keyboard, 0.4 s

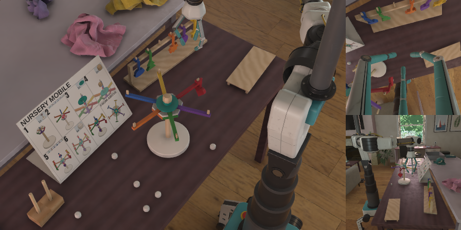R 62 1323 1365, -2 100 0, 100 2 5, 47, tips 0 -30 200, 26 15 200, -26 15 200. Base. Camera 1574, -1 79 61, 100 1 0

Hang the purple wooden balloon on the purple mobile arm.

> a13 f16 w90 e19
